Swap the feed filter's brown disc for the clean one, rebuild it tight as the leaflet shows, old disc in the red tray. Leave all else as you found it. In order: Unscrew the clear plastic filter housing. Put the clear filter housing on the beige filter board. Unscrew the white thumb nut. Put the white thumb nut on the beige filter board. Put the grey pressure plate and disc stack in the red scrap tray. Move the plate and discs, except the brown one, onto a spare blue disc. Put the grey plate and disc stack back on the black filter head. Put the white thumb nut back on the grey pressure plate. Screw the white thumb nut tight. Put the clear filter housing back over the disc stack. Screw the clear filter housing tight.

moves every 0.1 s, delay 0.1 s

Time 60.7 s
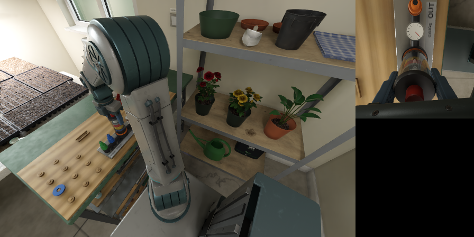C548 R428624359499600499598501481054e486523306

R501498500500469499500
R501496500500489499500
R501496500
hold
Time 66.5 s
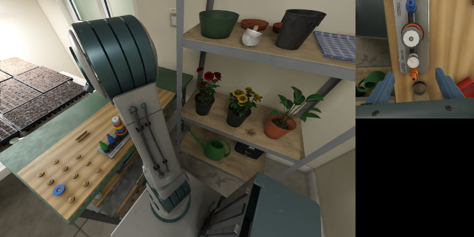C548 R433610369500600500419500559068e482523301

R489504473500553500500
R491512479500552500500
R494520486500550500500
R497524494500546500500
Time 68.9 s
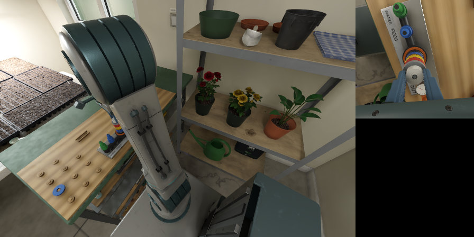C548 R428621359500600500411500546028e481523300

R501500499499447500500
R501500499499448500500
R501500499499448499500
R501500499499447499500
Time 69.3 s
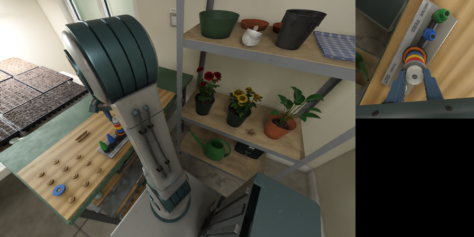C548 R428621359500600501405500469028e482523300

R502500499499447499500
R502500499499447499500
R502500499499447499500
R502500499500447499500
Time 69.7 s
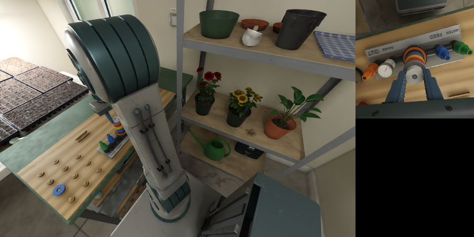C548 R428621359499600500456500410028e482522300

R502500499500447499500
R502500499500447499500
R502500499500447499500
R502500500500447499500
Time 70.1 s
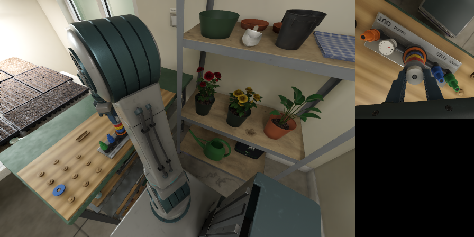C548 R428621359499600500534500406028e483522301

R502500500500447499500
R502500500500448499500
R502500500500448499500
R502500500500447499500
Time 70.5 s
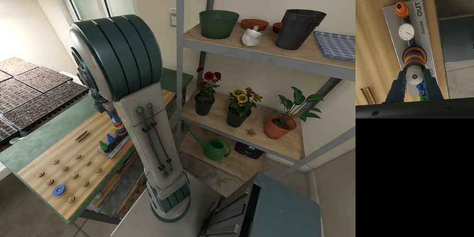C548 R428621359499600500591500458028e483523301

R502500500500447499500
R501500500500451499500e504500504
R501500500500469499500
hold
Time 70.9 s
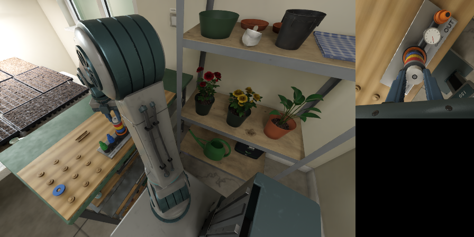C548 R428621359500600500597500523028e484523302

hold
hold
R501500501500500500510
R501500501500500500509
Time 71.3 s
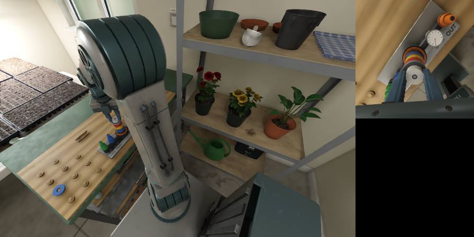C548 R428621359499600500597501524038e484523302

hold
R500500500500500499500
R500500499500512499500
R500500500500533500500
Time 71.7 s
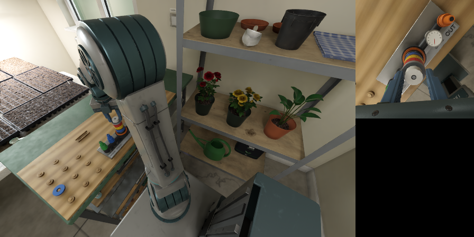C548 R429621359500600500599500517037e484523302

R500500500501548500500
R500500500501553500500
R500500500500554500500
R500500500500554500500
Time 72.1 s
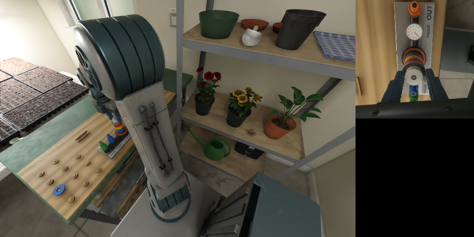C548 R429621359500600500583500444037e483523302

R500500500500553500500
R500500500500553500500
R500500500500553500500
R500500500501554500500
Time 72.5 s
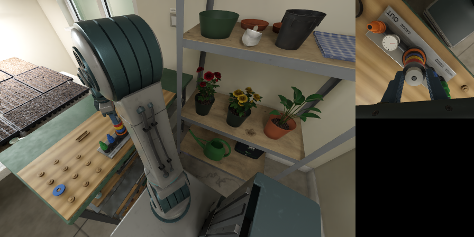C548 R429621359500600500518500402037e483523301

R500500500501554500500
R500499500500553500500
R500500501500553500500
R500500501500554500500
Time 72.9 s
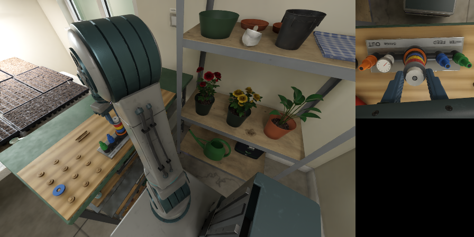C548 R429621359500600500441500419037e482523301

R500500500500553500500
R500500500500553500500
R500500500500553500500
R501500500500554500500
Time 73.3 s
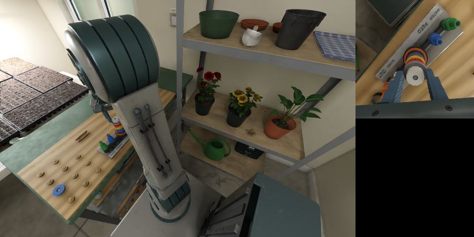C548 R429621359500600500401500486037e482523300

R500500500501554500500
R500500500501553500500
R500500500500553500500
R500500500500554500500
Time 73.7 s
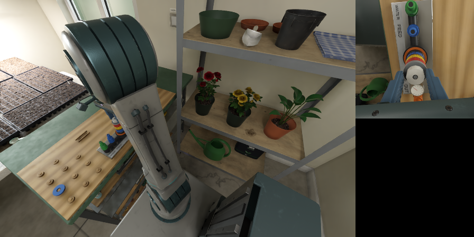C548 R429621359500600500421500562037e481523300

R500500500500554500500
R500500500500553500500
R500500501501553500500
R500500500501553500500
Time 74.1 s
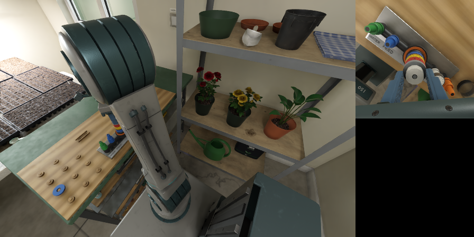C548 R429621359500600500490500600037e480523299

R500500500500541500500
R500500500500520500500
hold
hold
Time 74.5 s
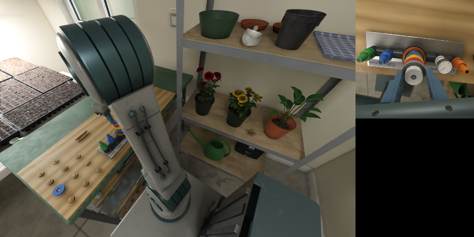C548 R429621359500600500528500596037e480523299

hold
R500500500500500500463
hold
hold
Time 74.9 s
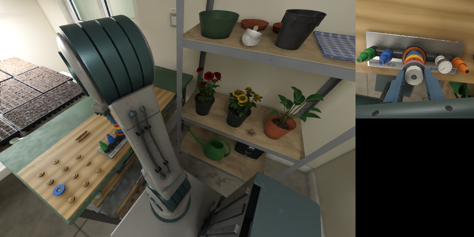C548 R429621359500600500528500596028e480523299

hold
R501499501500488500500
R501499501500467500500
R501499501500452500500
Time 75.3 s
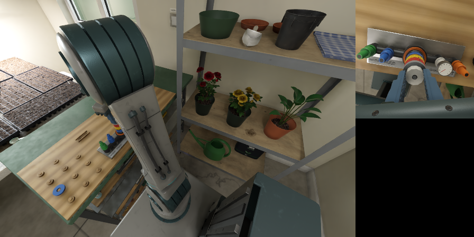C548 R429621359500600500506500600028e481523299

R501499500500447500500
R500499500500446500500
R500499500500446500500
R501499500499446500500
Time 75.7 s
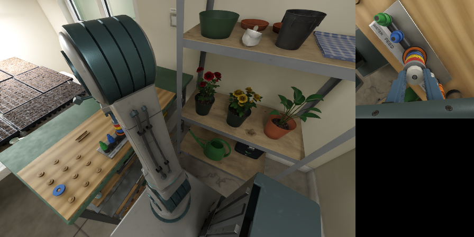C548 R428621359500600500432500573028e481523299

R501499500499446500500
R501499499499446500500
R501499499499447500500
R501499499499447500500
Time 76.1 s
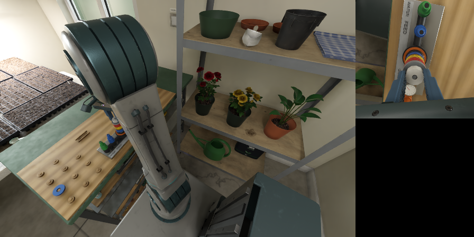C548 R428621359500600501400500502028e482522300

R501499499499447500500
R501499499499446499500
R502499499499446499500
R502499499499447499500
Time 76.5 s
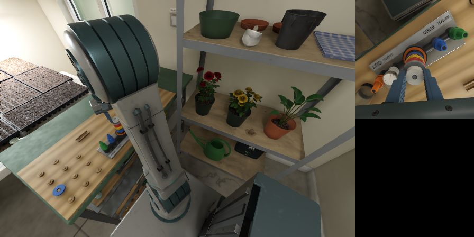C548 R428621359499600500430500429028e482522300

R502499499500447499500
R502499499500446499500
R502499499500446499500
R502499499500447499500
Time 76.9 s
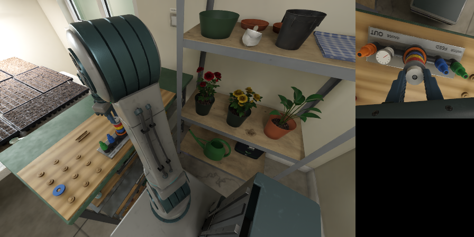C548 R428621359499600500503500400028e483522300

R502499499500447499500
R502499499500446499500
R502499500500446499500
R502499500500447499500
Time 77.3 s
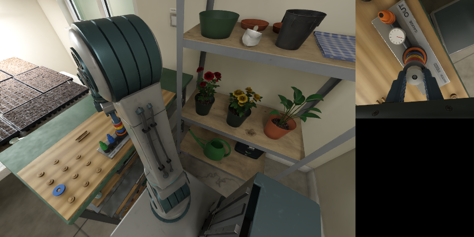C548 R428621359499600500574501433028e483522301

R502499500500447499500
R501499500500446499500
R501499500500446499500
R501499500500459499500
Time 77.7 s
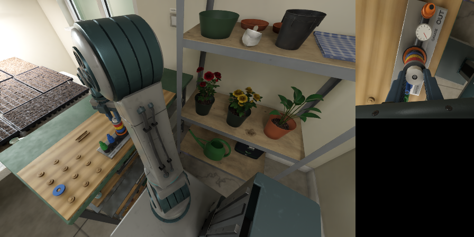C548 R428621359499600500600501507028e483522301

R501499500500480499500
hold
hold
R501499500500500499510
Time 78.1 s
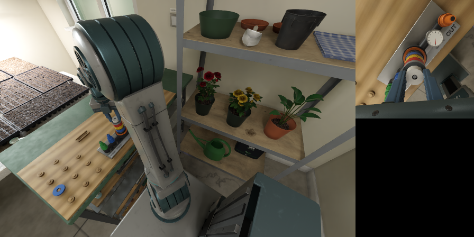C548 R428621359499600500597501524028e484522301

R501499500500500499509
hold
hold
R499500500500504500500
